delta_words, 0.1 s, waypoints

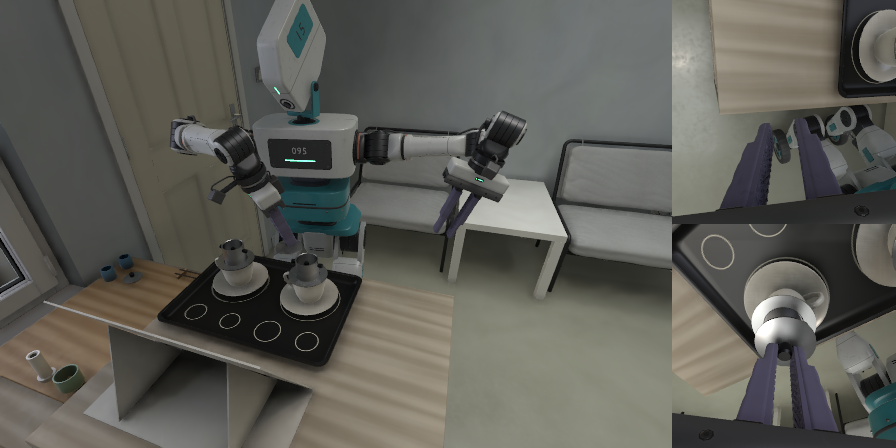R -126 441 690, 31 94 16, -49 1 87, 14. L 253 434 705, -33 94 6, -93 -34 16, 24. Base. Camera 1438, -1 50 86, 100 3 0

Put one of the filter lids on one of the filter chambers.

R right 32 down 26 away 15 tipaway 0 close 14 L away 1 B500500500
